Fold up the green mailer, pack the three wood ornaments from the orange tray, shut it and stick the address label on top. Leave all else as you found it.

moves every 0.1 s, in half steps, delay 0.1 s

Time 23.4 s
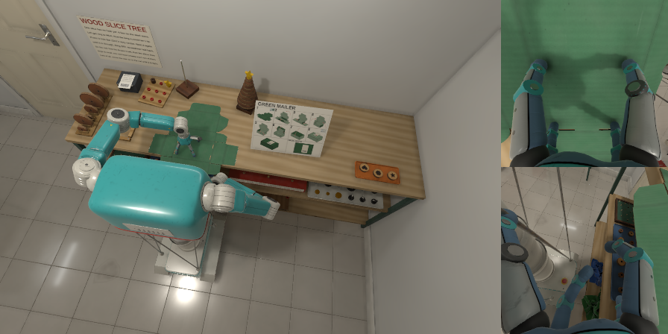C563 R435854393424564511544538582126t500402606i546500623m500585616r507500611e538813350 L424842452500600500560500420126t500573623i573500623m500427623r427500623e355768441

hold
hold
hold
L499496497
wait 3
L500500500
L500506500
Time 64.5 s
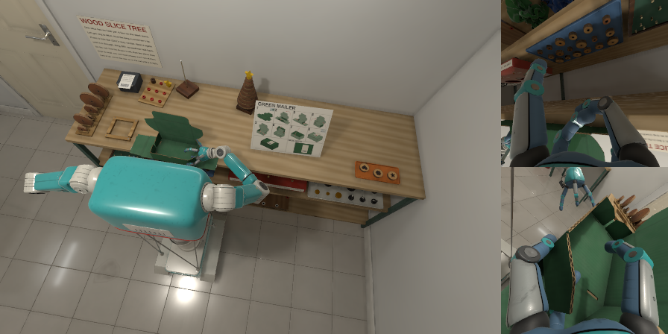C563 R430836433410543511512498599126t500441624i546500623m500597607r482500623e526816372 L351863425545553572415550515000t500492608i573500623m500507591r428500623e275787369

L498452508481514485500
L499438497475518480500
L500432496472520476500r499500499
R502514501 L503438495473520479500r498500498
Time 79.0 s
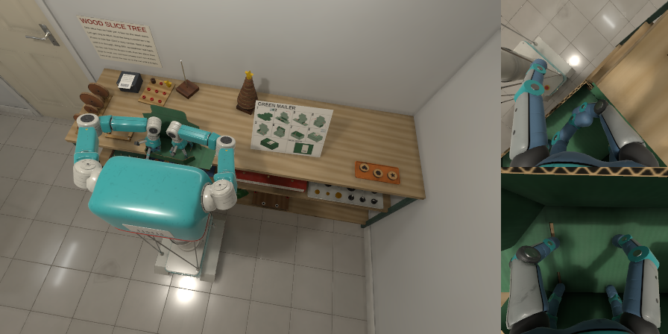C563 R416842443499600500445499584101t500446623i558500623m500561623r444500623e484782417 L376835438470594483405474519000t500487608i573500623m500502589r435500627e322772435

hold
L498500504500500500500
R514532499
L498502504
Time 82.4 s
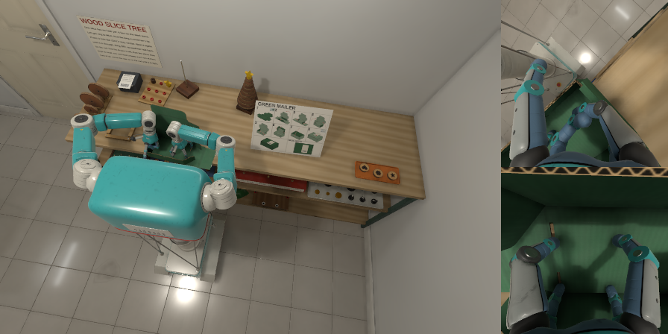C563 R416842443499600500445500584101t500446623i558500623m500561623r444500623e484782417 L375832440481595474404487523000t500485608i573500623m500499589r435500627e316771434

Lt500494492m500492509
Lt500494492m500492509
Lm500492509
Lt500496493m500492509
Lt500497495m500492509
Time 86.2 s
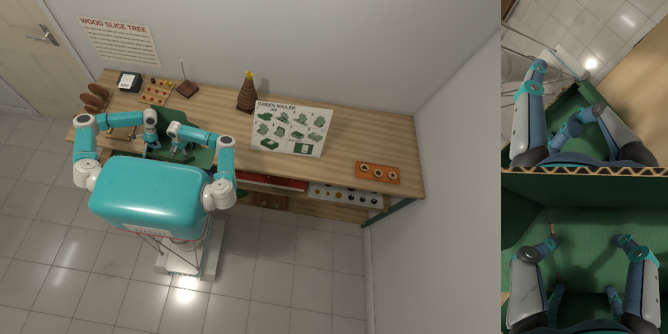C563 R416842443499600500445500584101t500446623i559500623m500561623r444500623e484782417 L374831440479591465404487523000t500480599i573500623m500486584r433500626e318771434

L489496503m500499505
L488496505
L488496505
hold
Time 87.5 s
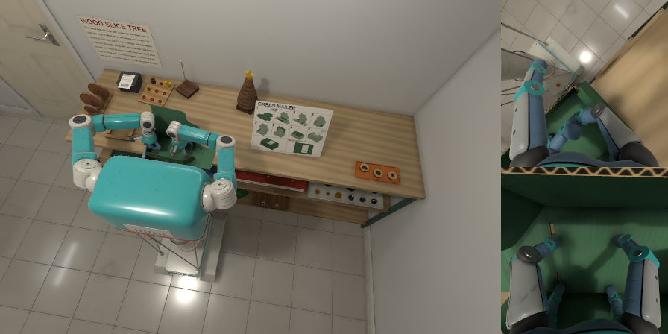C563 R416842443499600500445500583101t500446623i559500623m500561623r444500623e484782417 L374833440482596478404487523000t500479598i573500623m500484582r435500626e314771433

L487522500504496502500
hold
hold
hold
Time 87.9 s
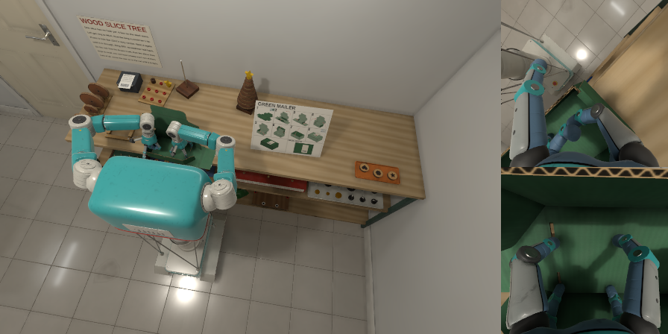C563 R416842443499600500445500583101t500446623i559500623m500561623r444500623e484782417 L374833440481596480404486523000t500478597i573500623m500484582r435500626e314771433

L485526499
L485532499
hold
hold
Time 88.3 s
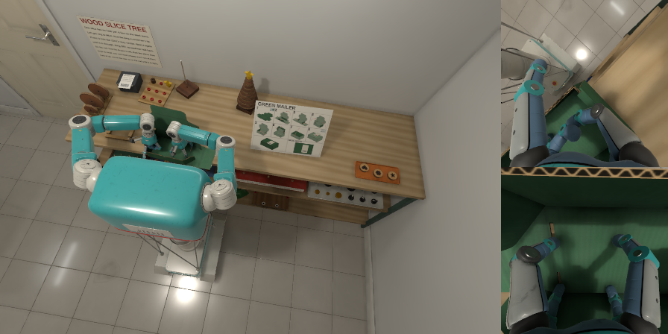C563 R416842443499600500445500583101t500446623i559500623m500561623r444500623e484782417 L374833440481596481404486523000t500478597i573500623m500483581r436500627e314771433

L494520499493494501500m500501504
L502506501490494502500
L505486507492496498500
L505462512495498493500
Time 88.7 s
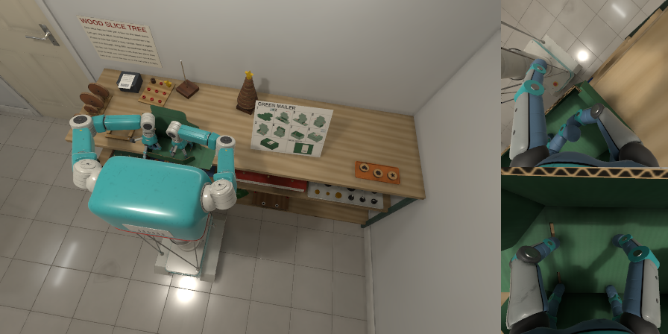C563 R416842443499600500445500583101t500446623i559500623m500561623r444500623e484782417 L374833440481595477403486522000t500478597i573500623m500483581r435500626e315771433

L501436514501500485500
L493424517506500476500
L483444518504498475500m500501504
L487476511
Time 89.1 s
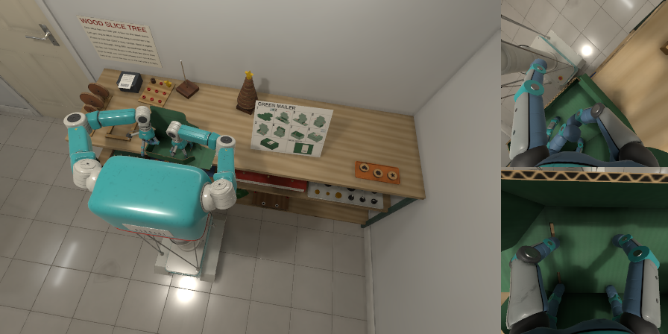C563 R416842443499600500445500583101t500446623i559500623m500561623r444500623e484782417 L374820443494598479402499522000t500479597i573500623m500483581r435500626e307764430

L497496505500500496500
hold
hold
L486488509501500485500
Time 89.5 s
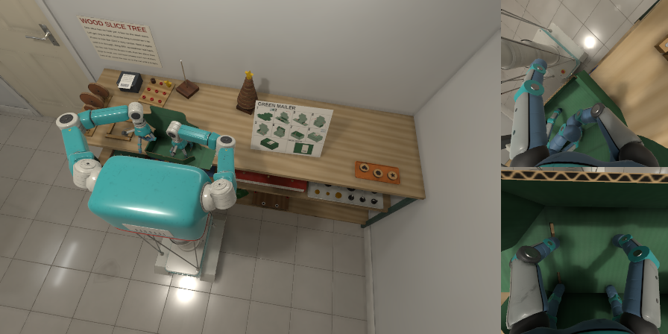C563 R416842443499600500445500583101t500446623i559500623m500561623r444500623e484782417 L373819444498598479402503521000t500479597i573500623m500483581r435500626e306764429

L470478518503498470500
L450480526503498456500
L441486530501498446500
L438490535499496443500
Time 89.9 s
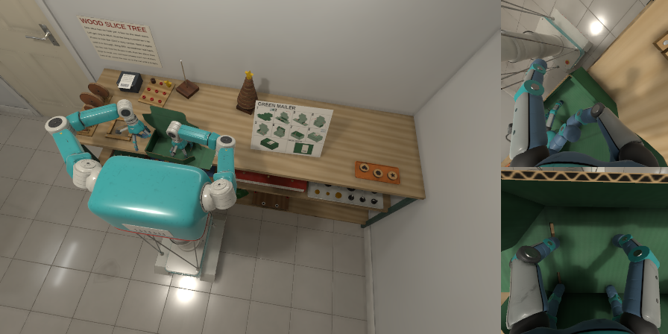C563 R416842443499600500445500583101t500446623i559500623m500561623r444500623e484782417 L365815448523595481406527521000t500479597i573500623m500483581r435500626e290762416

L445490539493496444500
L463492544483496446500
L479496552474498447500
L489498555468500449500
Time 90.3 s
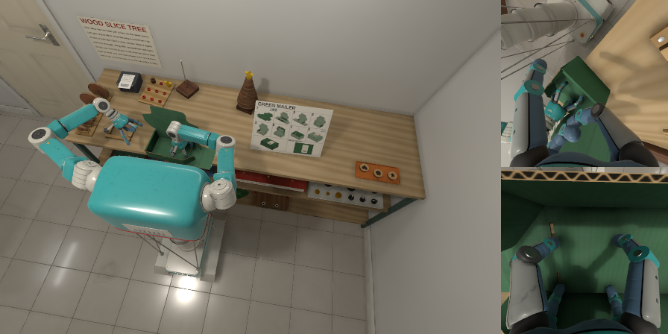C563 R416842443499600500445500583101t500446623i559500623m500561623r444500623e484782417 L355813456561576475425565513000t500479597i573500623m500483581r435500626e286768409

L496498554468500454500
L507500551478498468500
L520500547489498483500
L537498524495500493500
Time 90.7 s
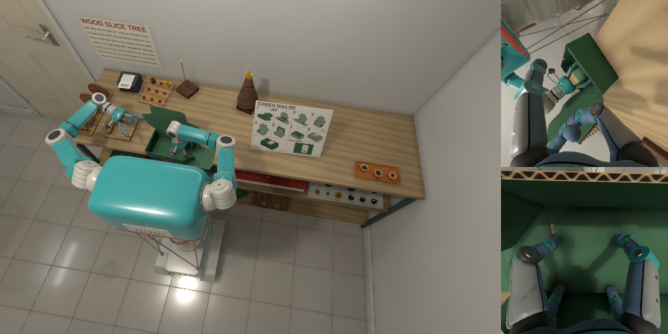C563 R416842443499600500445500583101t500446623i559500623m500561623r444500623e484782417 L356812467580549464447585498000t500479597i573500623m500483581r435500626e296778418

L546500499
L540500480e492500494
L526500468
L506500458
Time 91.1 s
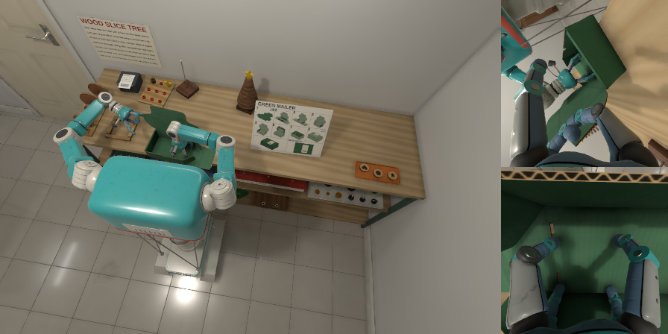C563 R416842443499600500445500583101t500446623i559500623m500561623r444500623e484782417 L364812466580547463449586497000t500479597i573500623m500483581r435500626e296778417

L492498451
L494498447
L501498451
L504498471
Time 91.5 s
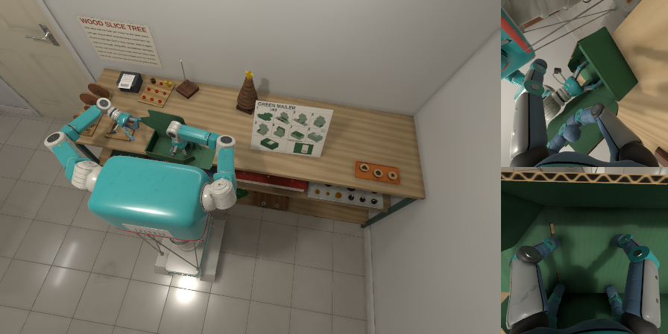C563 R416842443499600500445500583101t500446623i559500623m500561623r444500623e484782417 L364812455580547463449586497000t500479597i573500623m500483581r431500625e288778409

L504500488
hold
hold
L518498483
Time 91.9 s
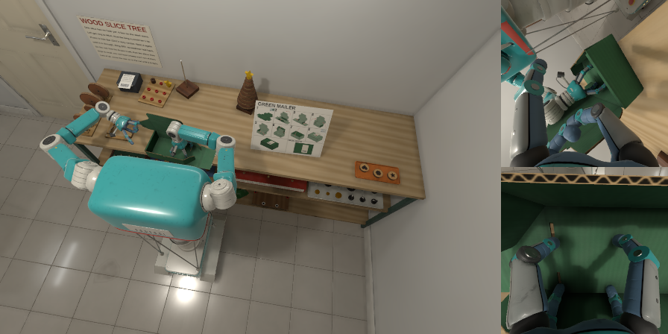C563 R416842443499600500445500583101t500446623i559500623m500561623r444500623e484782417 L364812452581547464449586497000t500479597i573500623m500483581r427500624e287777408

L531498467
L544498469e500500500
R513532500 L553498485
L557498503
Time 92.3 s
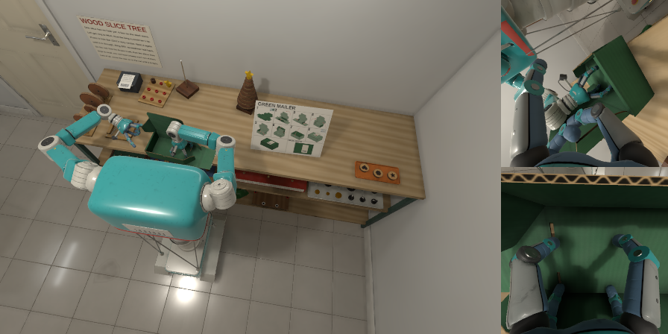C563 R416842443499600500445500583101t500446623i559500623m500561623r444500623e484782417 L370812447581547464448586497000t500479597i573500623m500483581r428500624e287777407

L557498517
L549500531
L540500539
L528500537
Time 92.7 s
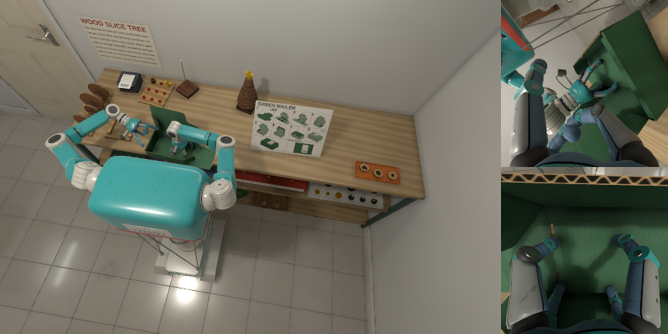C563 R416842443499600500445500583101t500446623i559500623m500561623r444500623e484782417 L380812451580547463449586497000t500479597i573500623m500483581r436500627e294781414

L516498525
L504500497
L493500471
L476498447e457486461
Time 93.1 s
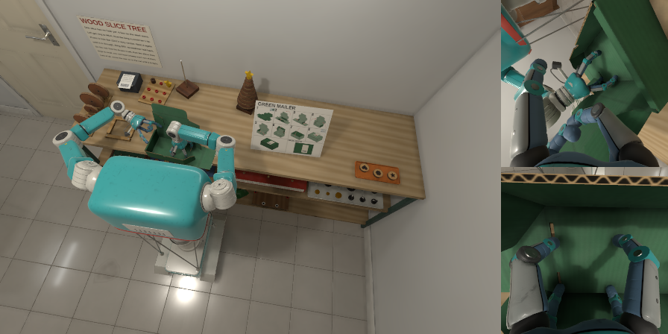C563 R416842443499600500445500583101t500446623i559500623m500561623r444500623e484782417 L382812451580547463449586497000t500479597i573500623m500483581r437500627e295781414

L464496436499498502500e446476449
L459494444501498507500
L461494463501494516500
L464496479503486533500
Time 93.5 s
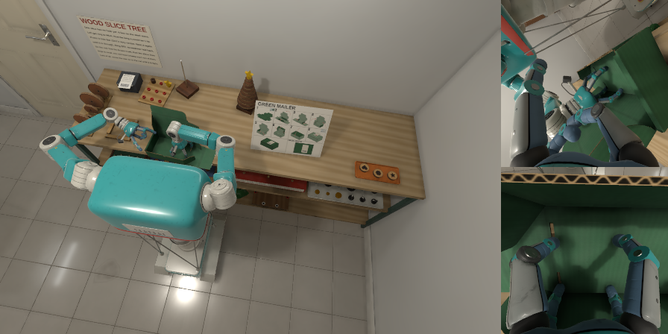C563 R416842443499600500445500583101t500446623i559500623m500561623r444500623e484782417 L374811440579550465445584497000t500479597i573500623m500483581r435500626e284774405

L466498487503480549500
L470500493504478556500
L476502499504480552500
L486500501503488533500
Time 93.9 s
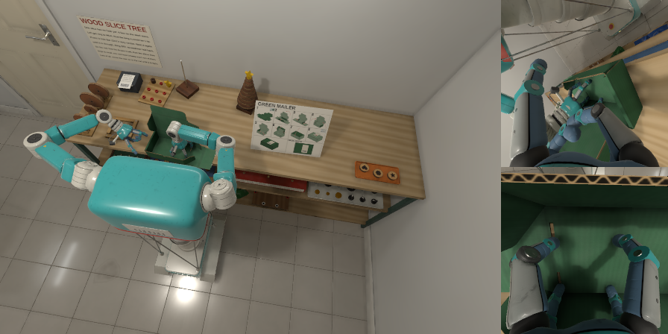C563 R416842443499600500445500583101t500446623i559500623m500561623r444500623e484782417 L367811438560576477420560489000t500479597i573500623m500483581r435500626e280760403

hold
hold
hold
hold
hold
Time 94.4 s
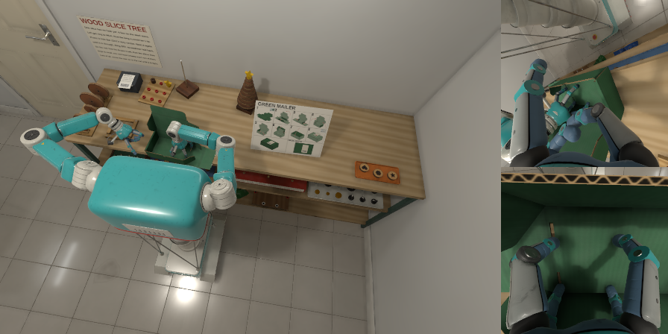C563 R416842443499600500445500583101t500446623i559500623m500561623r444500623e484782417 L365812438554582480416552487000t500479597i573500623m500483581r435500626e280759404

R508500498498504499500 L523504503501488519500t500511508i470500501m500494528r522500498
R502470496499506497500 L546510506504474536500t500538523i478500500m500470541r516500497
R490436497500504500500t500496500i502500500m500501500r496500500 L555508507507468542500t500565524i491500498m500462536r502500496
R484418492m500501500r498500500 L551508502507468542500t500563514i509500498m500461519r488500498
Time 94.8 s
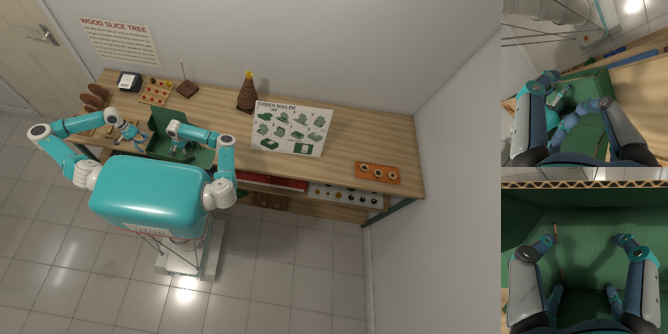C563 R416836443501600499447501585109t500439623i560500623m500561623r440500623e484780418 L373814439537592489409534475039t500515620i552500624m500463619r450500624e287760414

R492424485503496506500 L548508503506470540500t500544503m500475504r488500499
R508436481505490516500 L548510507506474535500t500522498
R529444470512476533500 L551514516504478527500t500510499
R545448458519466546500 L551518520502480522500
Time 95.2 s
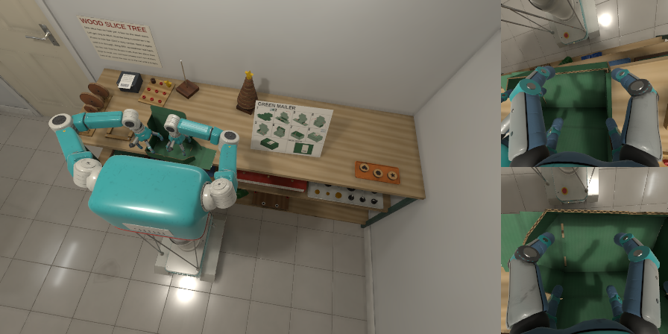C563 R417821439487599503440490580111t500438623i561500623m500562623r439500623e494777419 L383817441514599497410511458108t500560624i561500623m500439623r439500623e304763429

R554460458520466547500 L548520521502484517500t500502500
R556476466521468541500 L543520518501486514500
R559494475527470539500 L531526519501490512500
R566508478529472538500 L523534517502492508500
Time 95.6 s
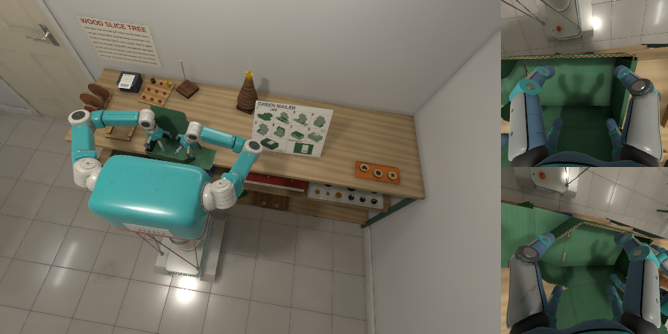C563 R429815432454588513432456559111t500438623i561500623m500562623r439500623e522784407 L392822446502600499414501449110t500562624i561500623m500438623r438500623e319766436

R572516479531472539500 L513546514
R571516481531472539500 L502554513e508522498
R567516484532472537500 L496554512
R561520492530474537500 L495550513
